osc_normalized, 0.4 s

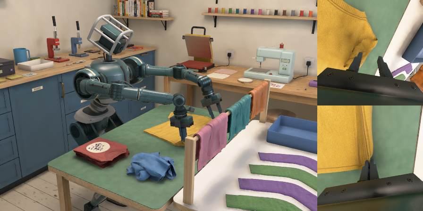R 642 -145 818, 17 1 -98, 98 1 17, 2. L 689 163 857, 44 1 -90, 90 8 44, 44. Base. Camera 1361 -1491 1534, -51 79 -33, 84 55 0

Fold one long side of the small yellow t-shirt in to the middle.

[0.000, 0.000, 0.000, 0.000, 0.000, 0.000, 0.99, -0.088, 0.038, 0.137, -0.096, 0.072, 0.218, 0.19, 0.000, 0.000, 0.000]
